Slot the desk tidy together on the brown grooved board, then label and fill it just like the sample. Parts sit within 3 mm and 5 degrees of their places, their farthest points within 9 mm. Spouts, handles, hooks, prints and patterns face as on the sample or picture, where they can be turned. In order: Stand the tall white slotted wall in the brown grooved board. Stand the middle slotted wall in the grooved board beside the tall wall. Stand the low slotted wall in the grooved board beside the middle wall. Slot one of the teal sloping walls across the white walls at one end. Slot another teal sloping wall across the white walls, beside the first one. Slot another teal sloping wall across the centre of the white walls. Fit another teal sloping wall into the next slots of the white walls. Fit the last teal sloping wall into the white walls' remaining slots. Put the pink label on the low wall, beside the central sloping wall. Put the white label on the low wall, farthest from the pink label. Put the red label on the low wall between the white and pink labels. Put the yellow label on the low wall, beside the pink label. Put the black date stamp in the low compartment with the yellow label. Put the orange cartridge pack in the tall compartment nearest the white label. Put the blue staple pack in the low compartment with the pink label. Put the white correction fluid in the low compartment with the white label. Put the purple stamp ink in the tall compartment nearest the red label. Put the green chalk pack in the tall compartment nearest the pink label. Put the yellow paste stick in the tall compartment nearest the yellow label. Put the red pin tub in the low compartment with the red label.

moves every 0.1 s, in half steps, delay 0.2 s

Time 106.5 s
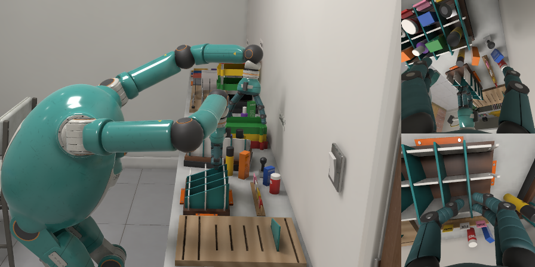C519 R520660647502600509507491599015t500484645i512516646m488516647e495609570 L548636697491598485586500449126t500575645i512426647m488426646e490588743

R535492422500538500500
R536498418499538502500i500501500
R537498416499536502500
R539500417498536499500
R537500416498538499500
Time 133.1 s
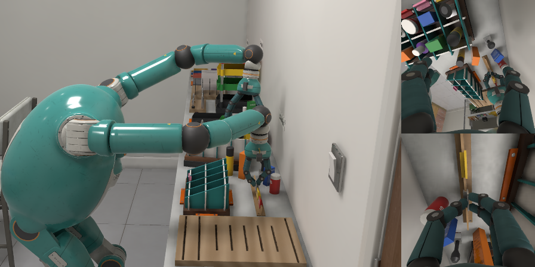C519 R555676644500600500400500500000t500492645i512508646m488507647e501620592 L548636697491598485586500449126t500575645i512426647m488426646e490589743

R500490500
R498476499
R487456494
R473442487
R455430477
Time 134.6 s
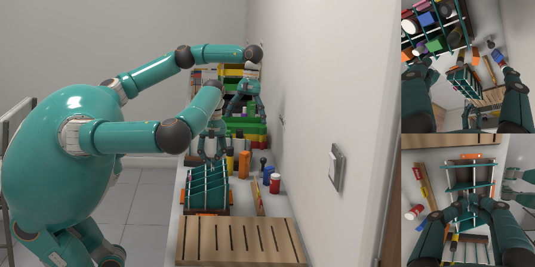C519 R512651623501600500400501500000t500493645i512507646m488507646e488606556 L548636697491598485586500449126t500575645i512426647m488426646e490589743

R443556474
R467550485
R487538494
R497522498e496502492
R500508500500500500500
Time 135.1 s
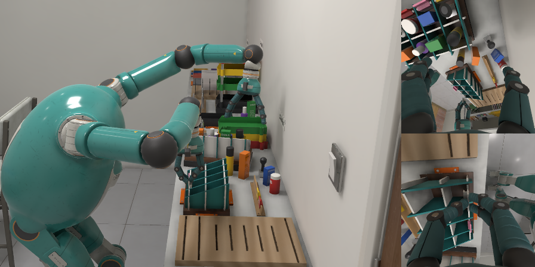C519 R496665616500600500400500500000t500493645i512507646m488507646e479612543 L548636697491598485586500449126t500575645i512426647m488426646e490589743

hold
R500500500
hold
R500502500
R500506500501500503500
R499508502501500506500
R499508502501500506500
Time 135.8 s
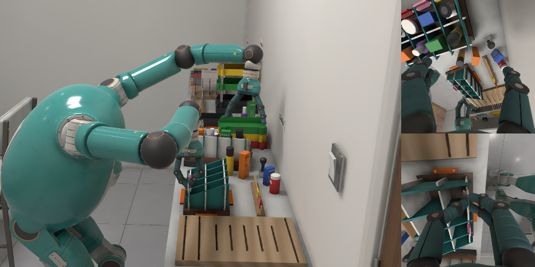C519 R496666616500600500400500500000t500493645i512507646m488507646e479611543 L548636697491598485586500449126t500575645i512426647m488426646e490589743

R500508500
R500510500
R500510500
R500510500
R500512500
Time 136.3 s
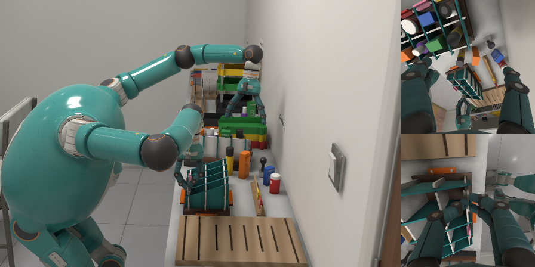C519 R496669616497600500400497500000t500493645i512507646m488507646e479613543 L548636697491598485586500449126t500575645i512426647m488426646e490589743

R500512500
R500512500
R500510500
R500510500
R500500500
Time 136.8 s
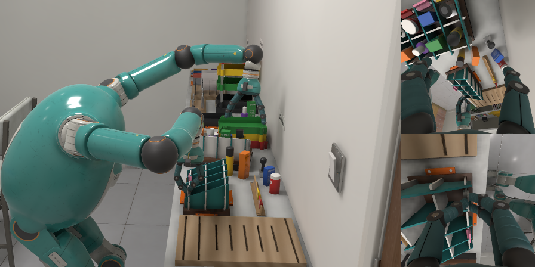C519 R496671616497600500400497500000t500493645i512507646m488507646e480615543 L548636697491598485586500449126t500575645i512426647m488426646e490588743

hold
hold
hold
hold
hold
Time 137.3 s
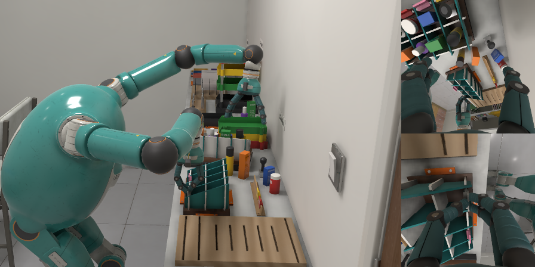C519 R496671616497600500400497500000t500493645i512507646m488507646e480615543 L548636697491598485586500449126t500575645i512426647m488426646e490589743

Rt500513493i500489495m500488494
Rt500502499i500498499m500498499
R500502500t500499500i500501500m500501500
Rt500498500i500503500m500503500
Rt500497500i500504500m500504500
Rt500494500i500506500m500506500
Rt500494500
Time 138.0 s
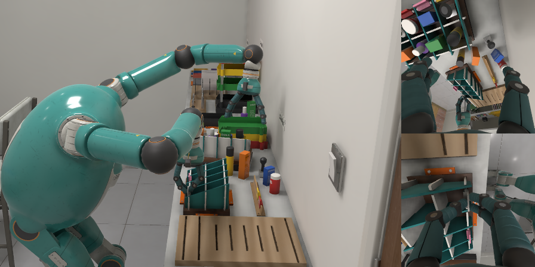C519 R496671616497600500400497500002t500491645i512510646m488509647e480615543 L548636697491598485586500449126t500575645i512426647m488426646e490589743

hold
hold
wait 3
R500494500
R500484500
R507472500i500499500
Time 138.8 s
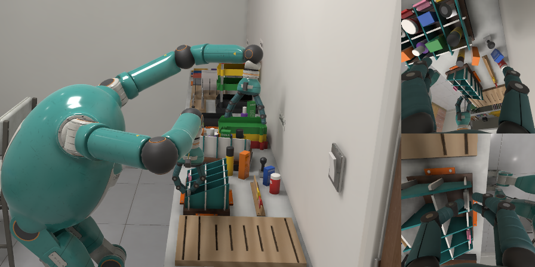C519 R496671616497600500400497500013t500484645i512515647m488515647e480614543 L548636697491598485586500449126t500575645i512426647m488426646e490589743

R524460500
R543452497
R563446496
R579452497
R589466497499500497500
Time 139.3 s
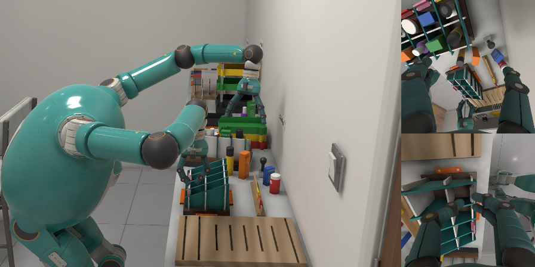C519 R501663616497600501400497500013t500484645i512514646m488515647e480611545 L548636697491598485586500449126t500575645i512426647m488426646e490589743

R595482494e524496533
R600494495e524496536
R600502495499500497500
R600510495
R596520497498500496500
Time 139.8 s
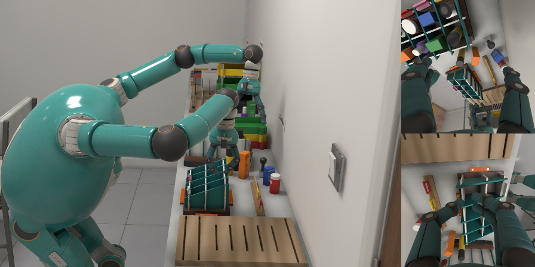C519 R528655614497600501400497500013t500484645i512514646m488515647e488610555 L548636697491598485586500449126t500575645i512426647m488426646e490589743

R586538498
R573552496
R553556497
R533550498
R513540499499500497500
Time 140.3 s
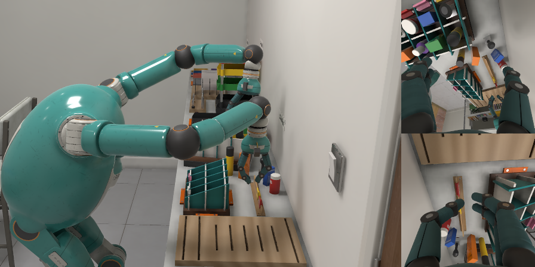C519 R551663613498600500400498500013t500484645i512514646m488515647e495616568 L548636697491598485586500449126t500575645i512426647m488426646e490588743

R503526499
hold
hold
hold
R500512500
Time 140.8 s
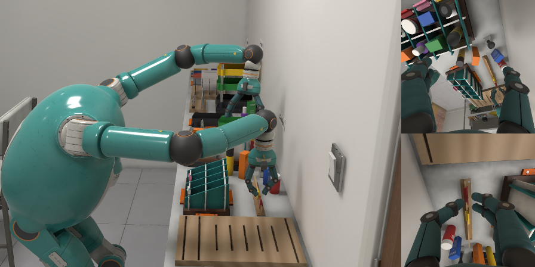C519 R554671613499600500400499500013t500484645i512514646m488515647e495619568 L548636697491598485586500449126t500575645i512426647m488426646e490588743

R500524500501500498500e497504493
R500528500
R503524499
R500516500
hold
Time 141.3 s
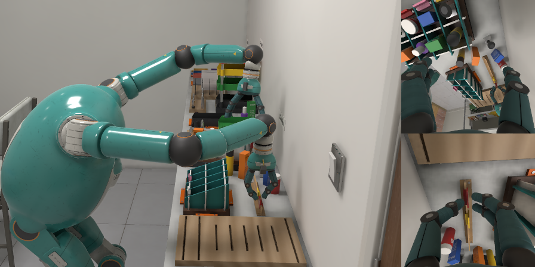C519 R554675613500600500400500500013t500484645i512514646m488515647e495620567 L548636697491598485586500449126t500575645i512426647m488426646e490589743

hold
Rt500503500i500496500m500496500
Rt500504500i500495500m500495500
Rm500495500
Rt500504501i500495500m500494500
Rt500504501i500495500m500495500
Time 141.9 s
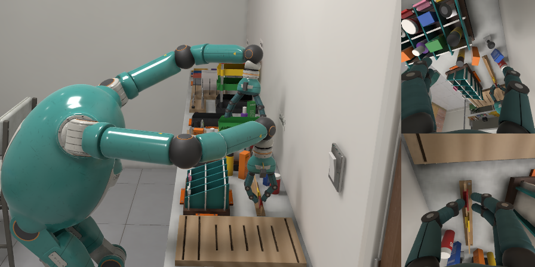C519 R554677613500600500400500500007t500487645i512511647m488512647e495621567 L548636697491598485586500449126t500575645i512426647m488426646e490589743

Rt500504500i500495500m500494500
R501498498t500501500i500498500m500498500
R503488499t500509496i500494497m500493497
R499474502t500518490i500487493m500487493
R487456506t500524485i500482490m500482489
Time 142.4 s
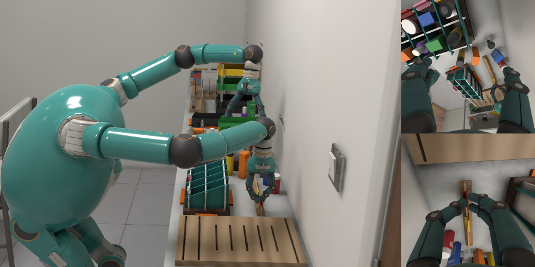C519 R554676613500600500400500500001t500490646i512507647m488507648e495620567 L548636697491598485586500449126t500575645i512426647m488426646e490589743

R471442507t500523486m500483490
R452430514t500523487m500482491
R437426518
R425432522e482460473
R416444525
